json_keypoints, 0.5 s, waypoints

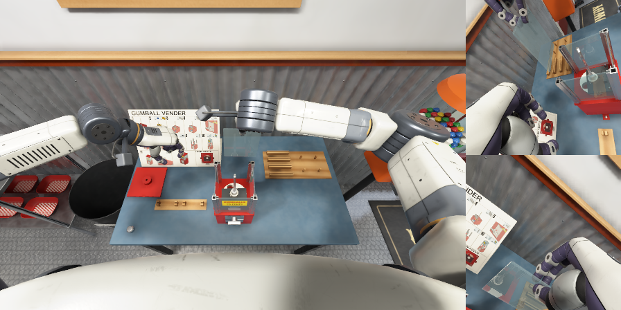R 498 -29 440, 9 0 -100, 100 0 9, 0, tips 15 39 123, 24 53 125, 6 53 125, -10 43 56, -22 42 51. L 445 192 368, -1 0 -100, -50 87 0, 20, tips 15 -23 124, 15 -71 125, 6 -44 74, -10 -40 66, -21 -39 59. Base. Head 0 56. Camera 121 0 864, 56 0 -83, 0 -100 0
{"right": {"points": [487.7, -29.7, 559.7, 488.3, -29.2, 439.3, 508.2, -29.3, 441.0], "thumb": [15.0, 39.1, 123.3], "index": [23.5, 52.7, 124.7], "middle": [6.0, 52.7, 124.7], "ring": [-10.0, 42.7, 56.0], "little": [-22.0, 41.6, 50.6]}, "left": {"points": [445.9, 191.9, 488.3, 435.2, 209.1, 368.3, 455.1, 174.5, 368.2], "thumb": [14.9, -22.6, 124.3], "index": [15.0, -71.4, 124.9], "middle": [6.4, -43.6, 74.3], "ring": [-9.6, -40.1, 65.6], "little": [-21.3, -39.3, 59.2]}, "base": [0.0, 0.0, 0.000], "head": [-0.002, 0.977]}

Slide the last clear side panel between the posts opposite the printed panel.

{"right": {"points": [465.8, -5.5, 562.5, 466.3, -5.0, 442.0, 486.2, -4.9, 443.8], "thumb": [16.4, 49.4, 119.6], "index": [22.7, 48.4, 123.5], "middle": [5.5, 48.5, 122.5], "ring": [-9.5, 41.4, 57.0], "little": [-21.5, 41.7, 50.9]}, "left": {"points": [445.9, 192.2, 488.3, 435.0, 209.6, 368.4, 455.3, 174.4, 368.3], "thumb": [15.0, -22.4, 124.3], "index": [14.9, -71.0, 124.8], "middle": [6.1, -44.0, 74.0], "ring": [-9.6, -40.1, 65.2], "little": [-20.7, -39.5, 59.4]}, "base": [0.0, -0.3, 0.000], "head": [-0.003, 0.977]}
